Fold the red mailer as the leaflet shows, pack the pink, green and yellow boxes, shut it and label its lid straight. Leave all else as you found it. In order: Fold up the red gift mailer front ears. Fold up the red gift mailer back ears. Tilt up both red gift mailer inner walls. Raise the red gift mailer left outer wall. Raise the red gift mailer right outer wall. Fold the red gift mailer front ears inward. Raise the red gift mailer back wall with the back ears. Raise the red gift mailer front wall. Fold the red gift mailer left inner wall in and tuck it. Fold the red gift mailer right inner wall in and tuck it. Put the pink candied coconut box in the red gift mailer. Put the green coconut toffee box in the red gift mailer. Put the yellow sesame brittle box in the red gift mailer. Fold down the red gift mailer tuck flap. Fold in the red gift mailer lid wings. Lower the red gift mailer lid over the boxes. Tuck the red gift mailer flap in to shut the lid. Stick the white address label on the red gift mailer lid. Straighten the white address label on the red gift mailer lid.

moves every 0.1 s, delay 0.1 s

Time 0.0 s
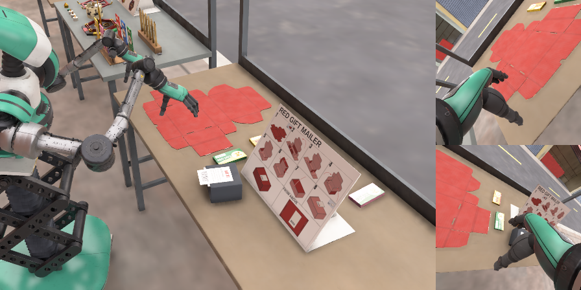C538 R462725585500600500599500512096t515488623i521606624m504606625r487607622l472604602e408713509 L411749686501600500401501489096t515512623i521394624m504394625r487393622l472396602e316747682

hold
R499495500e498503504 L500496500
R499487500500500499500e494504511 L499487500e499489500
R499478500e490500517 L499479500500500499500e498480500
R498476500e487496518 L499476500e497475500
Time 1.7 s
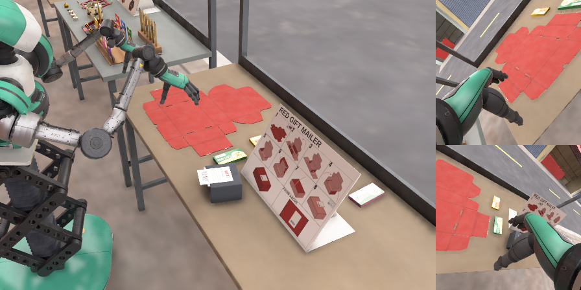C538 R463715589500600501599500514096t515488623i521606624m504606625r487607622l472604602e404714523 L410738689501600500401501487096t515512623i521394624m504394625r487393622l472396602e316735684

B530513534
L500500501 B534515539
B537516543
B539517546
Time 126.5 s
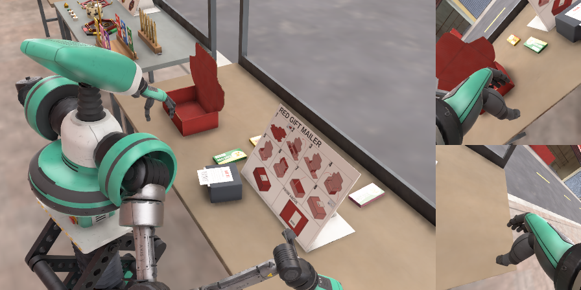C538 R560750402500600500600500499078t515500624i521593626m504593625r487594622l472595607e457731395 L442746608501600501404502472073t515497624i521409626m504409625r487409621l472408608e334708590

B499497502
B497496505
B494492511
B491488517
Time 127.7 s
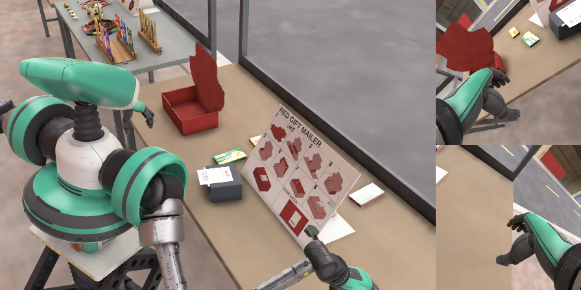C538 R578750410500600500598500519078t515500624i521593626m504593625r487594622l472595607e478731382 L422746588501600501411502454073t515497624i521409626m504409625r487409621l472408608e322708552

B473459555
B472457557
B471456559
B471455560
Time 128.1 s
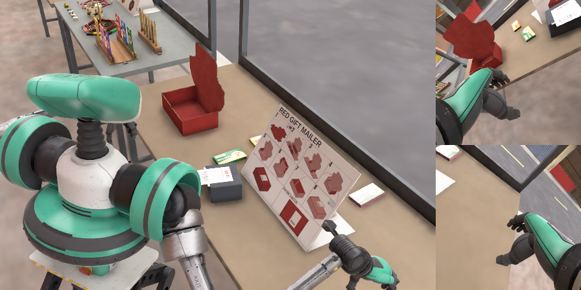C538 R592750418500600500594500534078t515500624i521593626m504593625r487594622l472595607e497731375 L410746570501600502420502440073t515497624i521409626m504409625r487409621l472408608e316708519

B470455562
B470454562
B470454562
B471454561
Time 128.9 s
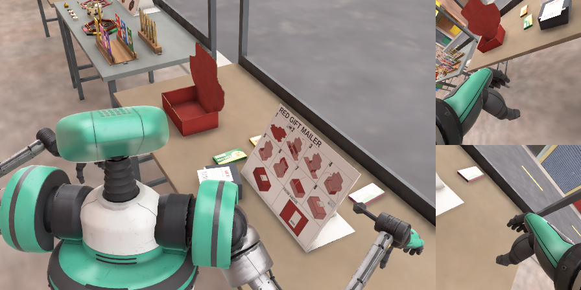C538 R617750444500600500577500564078t515500624i521593626m504593625r487594622l472595607e542731371 L393746524500600502445502416073t515497624i521409626m504409625r487409621l472408608e323708444

B475462552
B476465548
B478468544
B480470540
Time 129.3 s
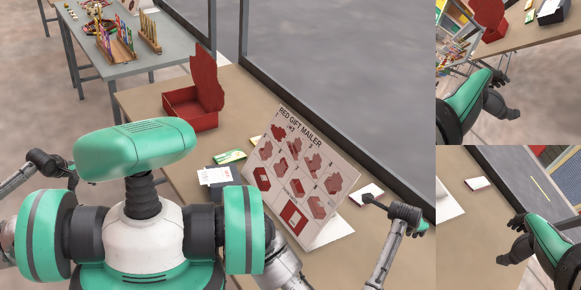C538 R624750457500600500567500575078t515500624i521593626m504593625r487594622l472595607e561731374 L391746503500600502458502409073t515497624i521409626m504409625r487409621l472408608e333708413

B482473536
B484477532
B486481527
B489485521
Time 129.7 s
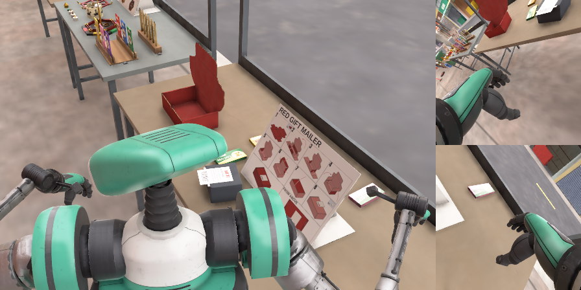C538 R628750466500600500559500581078t515500624i521593626m504593625r487594622l472595607e574731378 L392746489500600502467502406073t515497624i521409626m504409625r487409621l472408608e344708393

B492489516
B495492511
hold
hold
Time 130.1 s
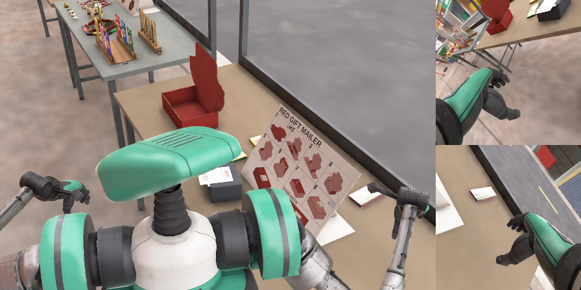C538 R629750470500600500555500583078t515500624i521593626m504593625r487594622l472595607e580731380 L392746483500600502471502404073t515497624i521409626m504409625r487409621l472408608e349708384

hold
hold
hold
hold
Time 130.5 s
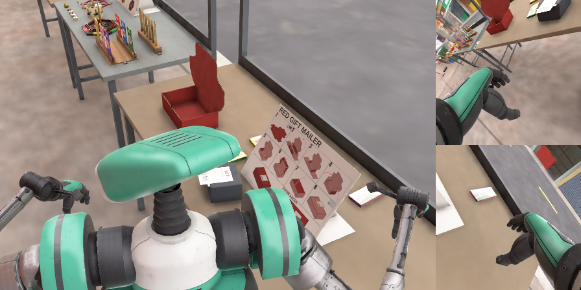C538 R629750470500600500555500583078t515500624i521593626m504593625r487594622l472595607e580731380 L392746484500600502471502404073t515497624i521409626m504409625r487409621l472408608e350708383

R501502514500489497500
R501503528501479493500
R501504535501474491500
R501505534501473491500
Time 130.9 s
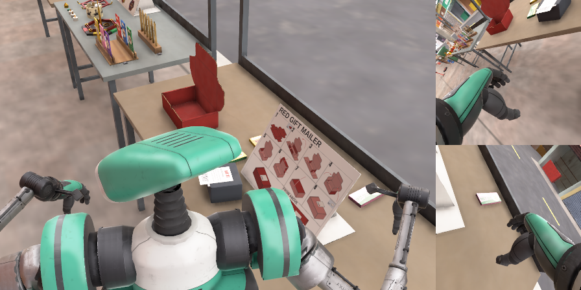C538 R629751476504600500543498590078t515500624i521593626m504593625r487594622l472595607e582729383 L392746483500600502471502404073t515497624i521409626m504409625r487409621l472408608e350708383

R502505534502473491500
R502504534502473491500
R502504534502473491500
R502504534502473491500
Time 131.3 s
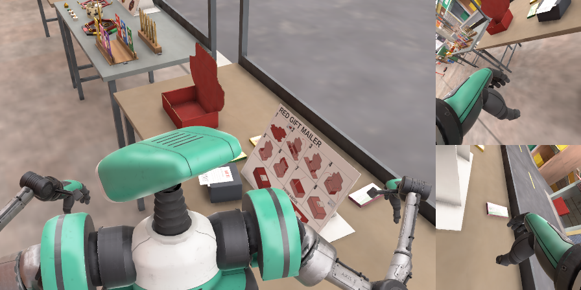C538 R631753492517598506501493600078t515500624i521593626m504593625r487594622l472595607e588726391 L392746484500600502471502404073t515497624i521409626m504409625r487409621l472408608e350708383

R502505534502473491500
R501505534502473491500
R499508538502474492500
R496513543501477493500
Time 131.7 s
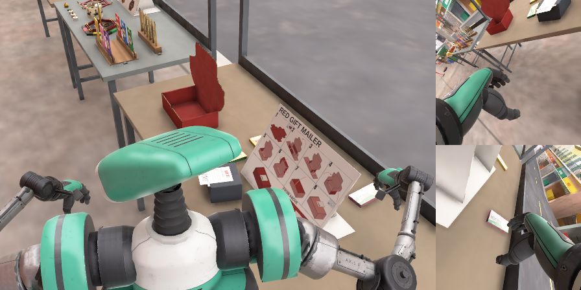C538 R632755504524596515467494594078t515500624i521593626m504593625r487594622l472595607e593721402 L392746484500600502471502404073t515497624i521409626m504409625r487409621l472408608e350708383

R491521548501485495500
R486527548
R488522535501499499500
R494510516
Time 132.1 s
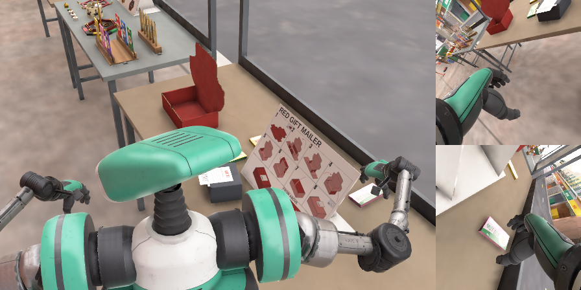C538 R628764523526594521446496584078t515500624i521593626m504593625r487594622l472595607e595715420 L392746484500600502471502404073t515497624i521409626m504409625r487409621l472408608e350708383

hold
hold
R500499500
hold
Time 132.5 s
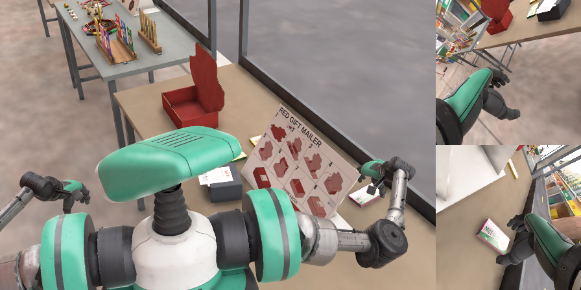C538 R627766527527594522446496584078t515500624i521593626m504593625r487594622l472595607e594715424 L392746483500600502471502404073t515497624i521409626m504409625r487409621l472408608e350708383

R499504502
R497515507
R495524510t500501500l500499500
R496526508t501505501i499498500m500498500
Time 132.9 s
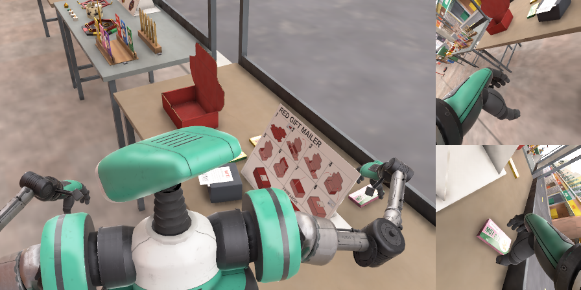C538 R626770529526594522446496584078t515500624i521593626m504593625r487594622l472595607e593716425 L392746484500600502471502404073t515497624i521409626m504409625r487409621l472408608e350708383

R499522504t500503500m500497500r500497500l500498501
R500517500t500503500m500499500
R500511499t500497500i500501500r500499500
R500506499t500499500i501500500m500499500r500499500
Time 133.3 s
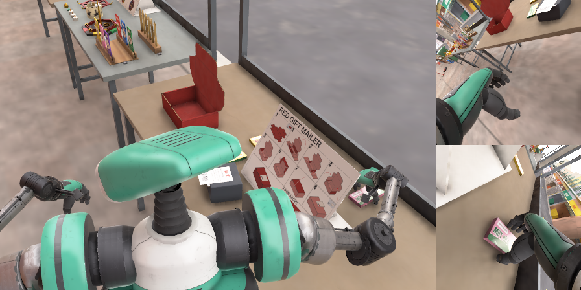C538 R625778531526594522446496584073t514503625i521591626m504591625r487591621l472593608e590720429 L392746484500600502471502404073t515497624i521409626m504409625r487409621l472408608e350708383

Rt501507500i500496500m500497500
Rt502514500i500492501m500495500
Rt502512500i500494500r500495500l500495501
Rt502518499i500492500m500495499r500493500l500493501
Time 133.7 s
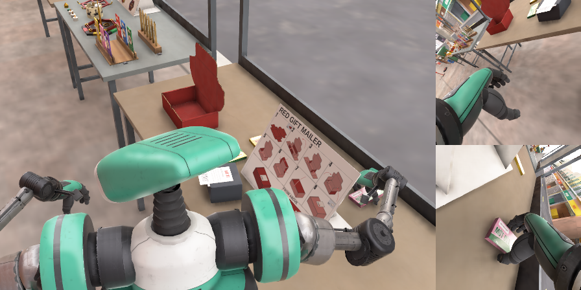C538 R625778530527594521446496584066t513508625i521588626m504588625r487591621l472593608e589720429 L392746483500600502471502404073t515497624i521409626m504409625r487409621l472408608e350708383

Rt503515498i500491499m500494499r500492500l500493501
Rt503515498i500490499m500493499r500493500l500494500
Rt503513498i500488499m500491499r500493500l500493500
Rt503514498r500494500
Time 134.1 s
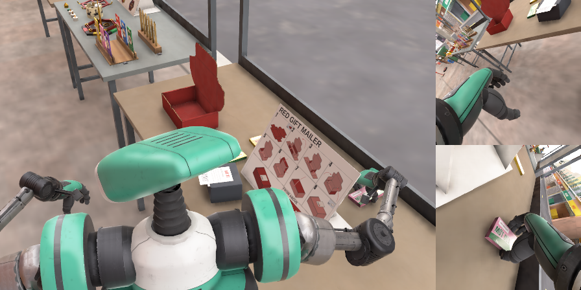C538 R625778531527594522446496584054t513515624i521584625m504584625r487582621l472583609e589720429 L392746484500600502471502404073t515497624i521409626m504409625r487409621l472408608e350708383

Rt503515498l500496500
R500500500r500497500
R500490500
R502476497
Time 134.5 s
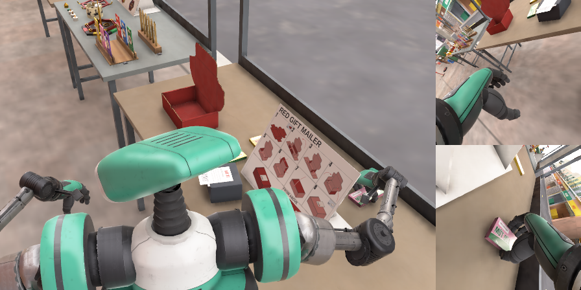C538 R625778531527594522446496584053t514515624i521583625m504583625r488576622l472578609e589720429 L392746484500600502471502404073t515497624i521409626m504409625r487409621l472408608e350708383

R505457487e517479479
R508449475t500516498m500493500e518478469
R510456463
R513469454500502501500
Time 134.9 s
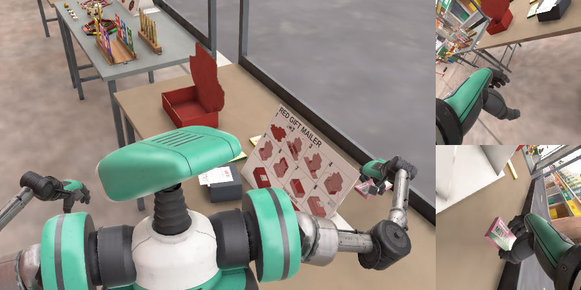C538 R628762524527594522446496584053t515514624i521583625m504583625r488576622l472578609e595714421 L392746484500600502471502404073t515497624i521409626m504409625r487409621l472408608e350708384

R510480450499510501500
R506486451499518500500
R500491455499524500500
R497494460499527500500
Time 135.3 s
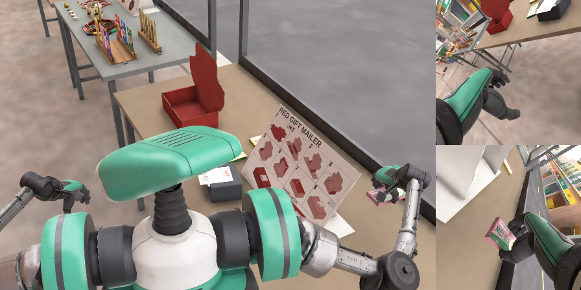C538 R631754504530594517461495592053t514514624i521583625m504583626r488576622l472578609e594718403 L392746484500600502471502404073t515497624i521409626m504409625r487409621l472408608e350708383

R495495463499528500500
R496496463500528500500t499516498
R496495463500528500500
R496495463500528500500
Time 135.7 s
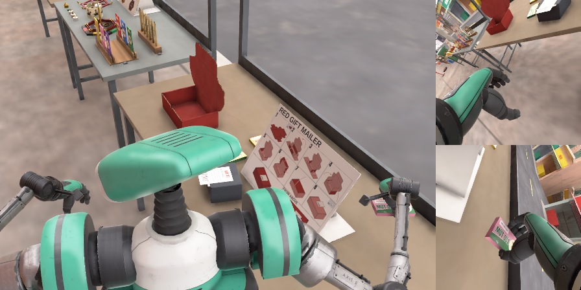C538 R630752488534594505499495600053t514514624i521582625m504583626r488576622l472578609e588724387 L392746484500600502471502404073t515497624i521409626m504409625r487409621l472408608e350708383

R495495463500528500500
R496496466500526500500
R498497478499517500500
hold
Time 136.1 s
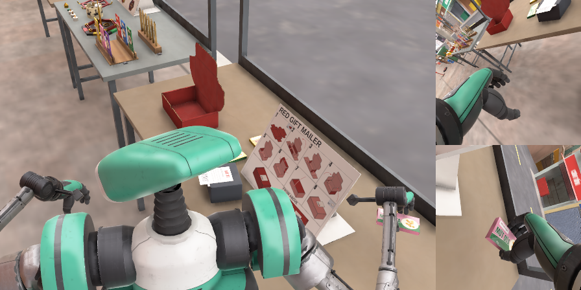C538 R628750474534594493535495594053t513514624i521582625m504583626r488576622l472578609e581729378 L392746484500600502471502404073t515497624i521409626m504409625r487409621l472408608e350708383

R500500499499502500500
hold
hold
hold
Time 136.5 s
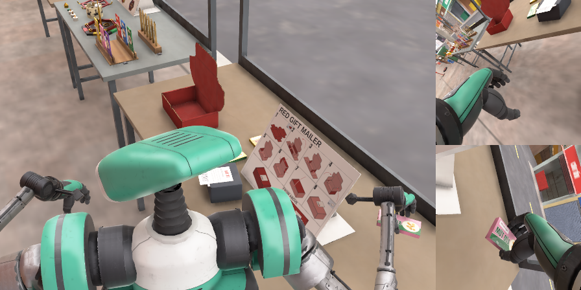C538 R628750473533594491538496593053t513514624i521582625m504583626r488576622l472578609e580729378 L392746484500600502471502404073t515497624i521409626m504409625r487409621l472408608e350708383

B503504495
B508510486
B514517476
R497498501500500500500 B519524466
B525531456
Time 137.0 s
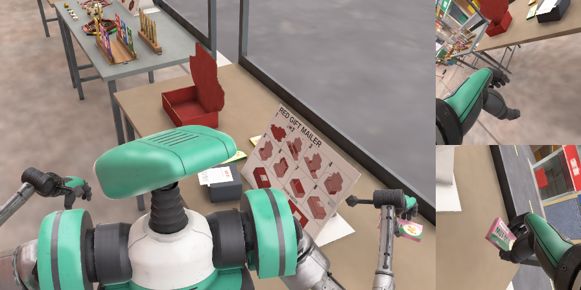C538 R628750470533594490540496592053t513514624i521582625m504583626r488576622l472578609e576729376 L393746487499600502469502405073t515497624i521409626m504409625r487409621l472408608e346708390

B531537447
B536542440
B540546433
B543550428
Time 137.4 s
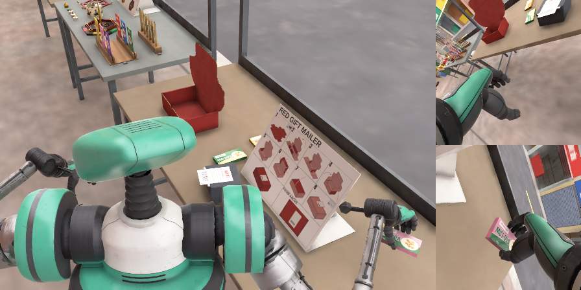C538 R621750456531594485554496584053t513514624i521582625m504583626r488576622l472578609e557729372 L391746509500600502454502411073t515497624i521409626m504409625r487409621l472408608e331708419

B546553423
B548555420
B549555419
B549555420
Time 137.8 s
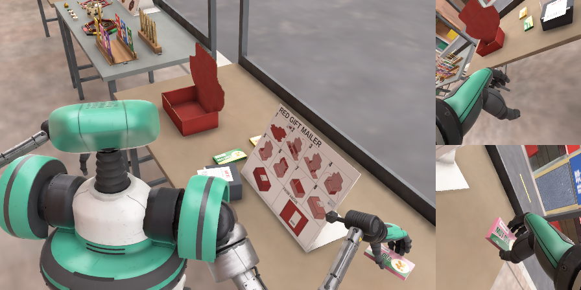C538 R609750439527594479571496571053t513514624i521582625m504583626r488576622l472578609e528729370 L396746540500600502436502423073t515497624i521409626m504409625r487409621l472408608e318708464

B548554421
B546552423
B543549428
B539546434
